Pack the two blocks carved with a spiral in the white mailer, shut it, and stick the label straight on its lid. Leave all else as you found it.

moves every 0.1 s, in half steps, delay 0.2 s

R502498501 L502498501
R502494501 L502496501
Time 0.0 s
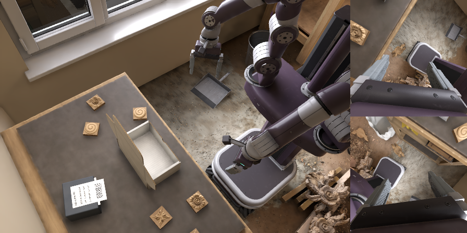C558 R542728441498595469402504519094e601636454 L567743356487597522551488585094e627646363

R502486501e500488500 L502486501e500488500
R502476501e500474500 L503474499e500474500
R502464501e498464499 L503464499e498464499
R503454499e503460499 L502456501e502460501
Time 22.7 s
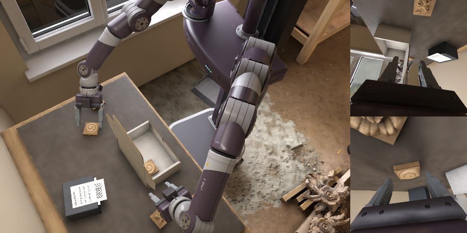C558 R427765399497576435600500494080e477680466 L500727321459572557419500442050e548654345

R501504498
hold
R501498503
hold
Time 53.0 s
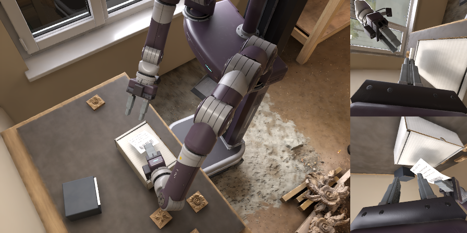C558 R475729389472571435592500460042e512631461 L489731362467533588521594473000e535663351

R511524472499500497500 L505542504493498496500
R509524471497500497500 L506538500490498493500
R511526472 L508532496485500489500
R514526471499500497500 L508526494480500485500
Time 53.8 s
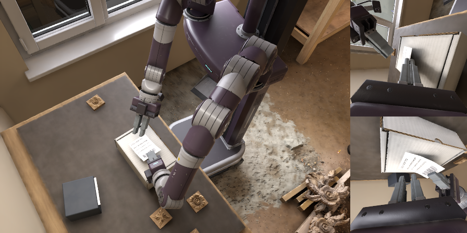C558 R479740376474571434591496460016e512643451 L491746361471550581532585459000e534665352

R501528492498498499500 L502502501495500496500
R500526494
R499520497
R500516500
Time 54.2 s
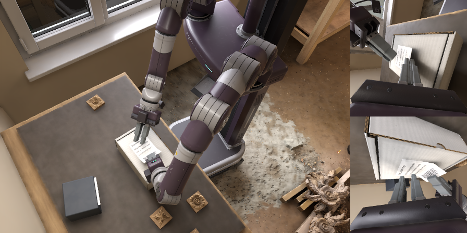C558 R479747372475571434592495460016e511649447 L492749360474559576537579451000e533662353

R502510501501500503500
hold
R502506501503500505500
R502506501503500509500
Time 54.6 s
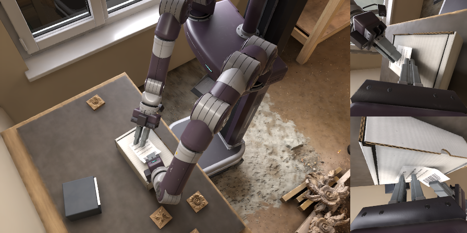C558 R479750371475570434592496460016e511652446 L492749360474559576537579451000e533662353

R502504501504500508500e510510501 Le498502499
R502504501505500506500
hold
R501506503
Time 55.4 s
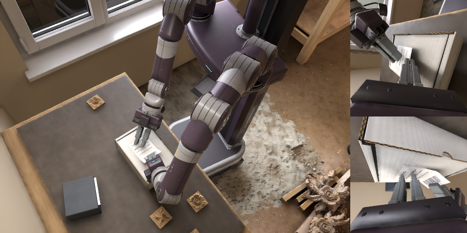C558 R479750371470570436592503460016e513653446 L492749360474559576537579451000e533662353

hold
hold
L503496497
R501504503501500503500 L509496490
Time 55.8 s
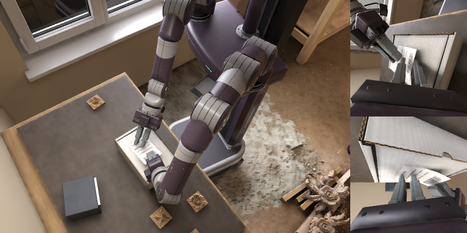C558 R479750371470570436592503460016e513653446 L492749360474559576537579451018e533662353

L517492480
R501504503501500503500 L524488470
R501502503 L531474464
R501500503502500501500 L534458460
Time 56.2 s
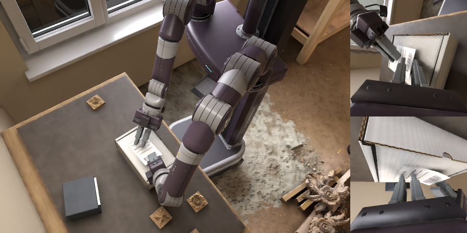C558 R479750371469570436592504460016e513653446 L494748358474559576538579452018e535662352

R503492499 L531450462
R506482495499500497500 L526454471
R514480483497500495500 L518466483
R525488468495500490500 L508484496
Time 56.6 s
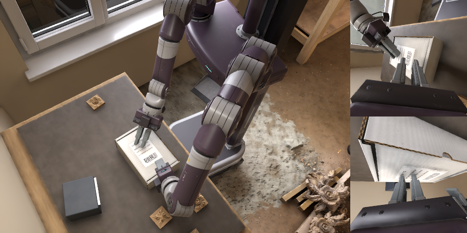C558 R479750371468571437592505460016e514653445 L500740349474559576538579452018e540659348

R529498463494500487500 L502496501
R524510472497500491500
R516514484497500495500
R508514496
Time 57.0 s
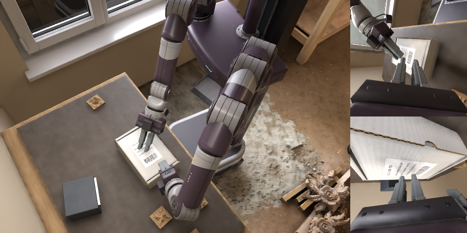C558 R484748365473571435592498460016e515653444 L503736346474559576538579451018e542657348

R504508501499500502500
R503506503503500505500
R503506503506498508500
R503504503506498513500
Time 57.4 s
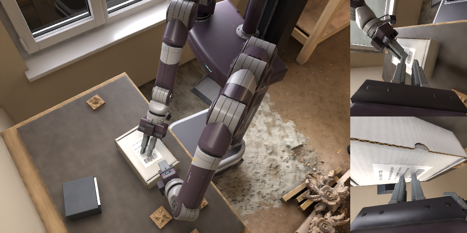C558 R486750362474570434591496460016e516656442 L503736346474559576538579451018e542657348

R503498503505500510500
R503490503503500505500
R506484495
R512482487
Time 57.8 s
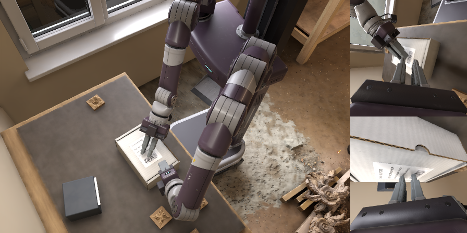C558 R486750362469571436592504460016e517655440 L503736346474559576538579452018e542657348

R516492482
R516508484
R509516490
R503512499500500500500
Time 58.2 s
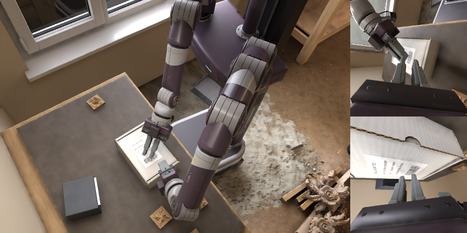C558 R488748359468570436592505460016e519653438 L503736346474559576538579451018e542657348

R501506503
hold
R501496504
R501480504
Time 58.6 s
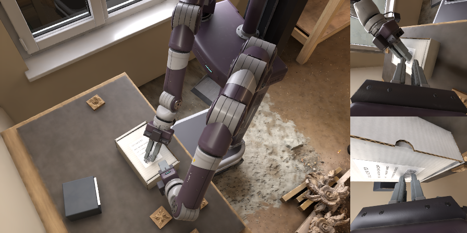C558 R489750357468570436592505460016e519656436 L503736346474559576538579451018e542657348

R499466502
R501466504
R501474504
hold
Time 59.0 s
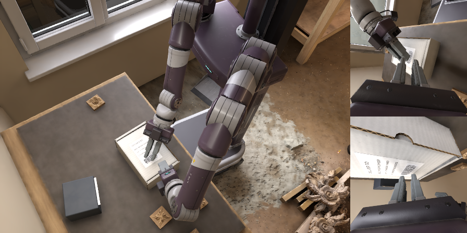C558 R489747357468571437592505460016e519652437 L503736346474559576538579452018e542657348

hold
hold
R501498503
R501492503500500500540 L501492504499500502540
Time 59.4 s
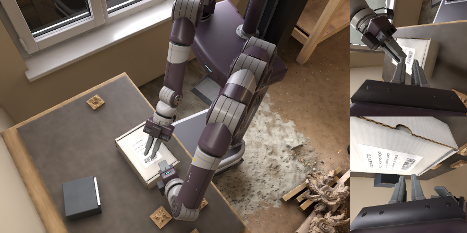C558 R489744357468571437592505460016e520650437 L503736346474559576538579452018e542657348

R501484503500500500540 L501482504499500502540
R499472510500500500533 L506468502498500499524
R491460520 L513450500
R482454536 L521432498
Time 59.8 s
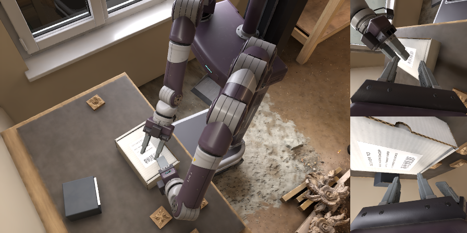C558 R489742357469571437592505460056e520648438 L502735346474559576537579451058e542655348

R473450552 L530418497
R466452567 L537416497
R461458578 L537424497
R457462581 L533442496
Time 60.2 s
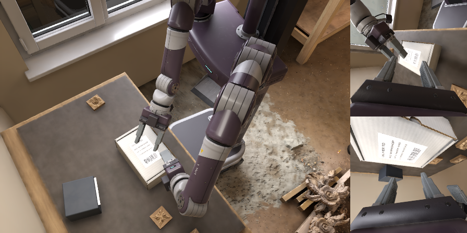C558 R486733364468571437592505460060e518640445 L507721345474560576537579451060e546644350

R458466579 L522462497
R457468576 L511478499
R454466578e486464552
R457466576
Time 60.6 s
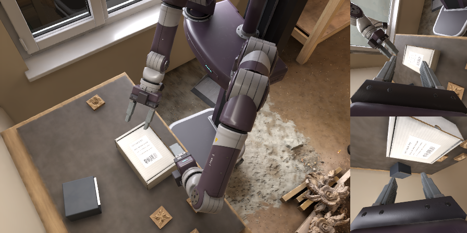C558 R477724381469570436592505460060e516632460 L513708344474560576537579451060e551635352

R462468572 L503498505
R471474558
R481482540
R488490524
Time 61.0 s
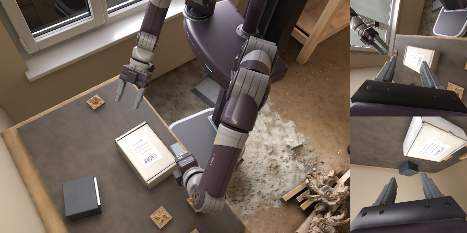C558 R468717397469571437592505460060e513623470 L514707344474560576537579451060e551635352

hold
hold
R501498503
hold
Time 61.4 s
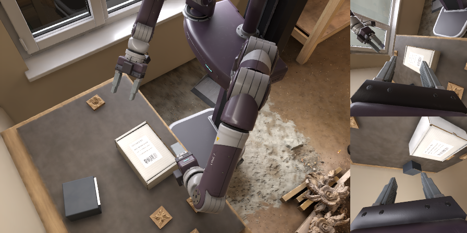C558 R465715403468571437592505460060e511620472 L514707344474560576537579451060e551635352

hold
hold
R501498504
hold
R501498504
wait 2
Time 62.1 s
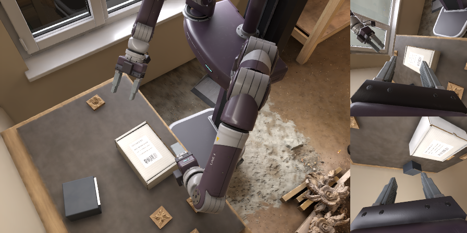C558 R465715403468571437592506460060e512620473 L514707344474560576537579451060e551635352

hold
hold
hold
hold
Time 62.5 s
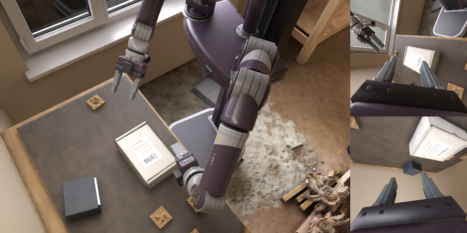C558 R464715403468571437592506460060e512620473 L514707344474560576537579451060e551635352

hold
hold
hold
hold
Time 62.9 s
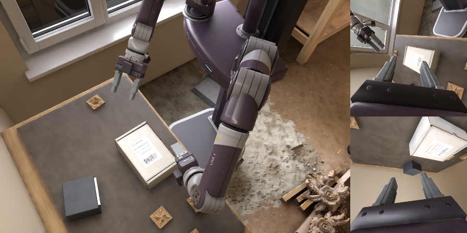C558 R464715403468571437592506460060e511620473 L514707344474560576537579451060e551635352

done
